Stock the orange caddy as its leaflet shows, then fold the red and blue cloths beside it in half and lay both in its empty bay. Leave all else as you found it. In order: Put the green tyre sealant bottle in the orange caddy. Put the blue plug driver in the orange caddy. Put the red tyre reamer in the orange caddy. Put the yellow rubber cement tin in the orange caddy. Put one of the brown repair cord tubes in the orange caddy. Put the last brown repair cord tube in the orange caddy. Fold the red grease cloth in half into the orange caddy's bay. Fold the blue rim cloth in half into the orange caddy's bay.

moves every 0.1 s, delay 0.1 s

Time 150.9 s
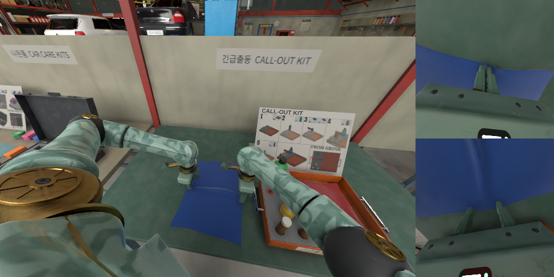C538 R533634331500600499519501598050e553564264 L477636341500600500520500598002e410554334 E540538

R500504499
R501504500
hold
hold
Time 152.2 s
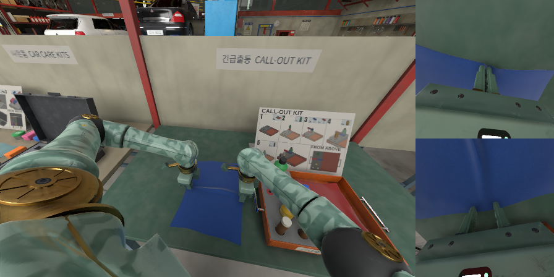C538 R533636331500600499519501598034e553565263 L477636341500600500520500598002e410554334 E540538

R500499500500500500496
hold
R500500500500500500496
hold
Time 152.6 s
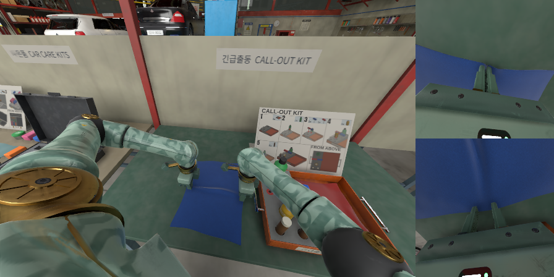C538 R533636331500600499519501598026e553565263 L477636341500600500520500598002e410554334 E540538

R499500500500500500496
hold
R500500500500500500496
hold
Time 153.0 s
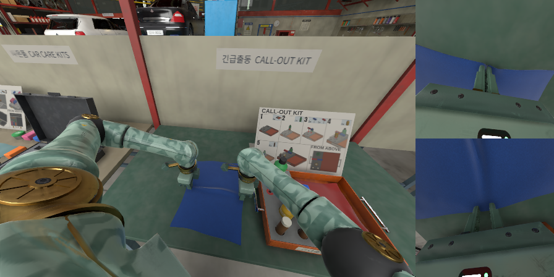C538 R533636331500600499519501598018e553565263 L477636341500600500520500598002e410554334 E540538

R500500500500500500496
hold
R500499500500500500496
hold
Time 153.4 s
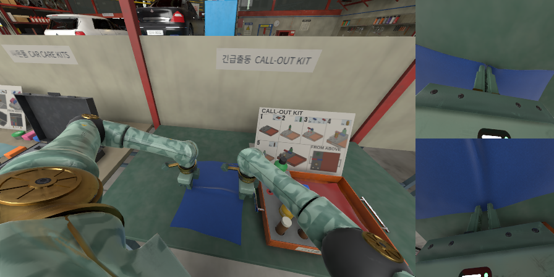C538 R533636330500600499519501598010e553565263 L477636341500600500520500598002e410554334 E540538

R500500500500500500497
hold
R500500500500500500497
hold
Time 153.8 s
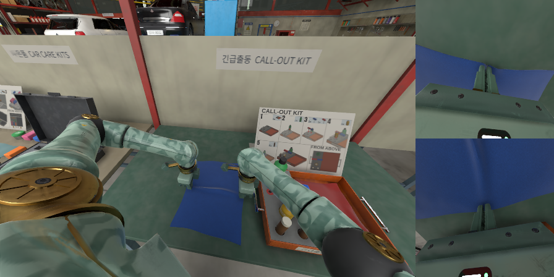C538 R533636330500600499519501598000e553565263 L477636341500600500520500598002e410554334 E540538

hold
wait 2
R499496500 L499501500
R498493500499500500540 L499500500
R499491500499500500540 L499498500
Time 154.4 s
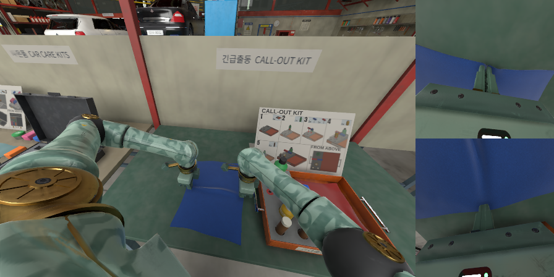C538 R533635330500600499519501598000e553564263 L477636341500600500520500598002e410554334 E540538

R499492500500500500540 L499497500
R500495500500500500519
L501499499
R500499500
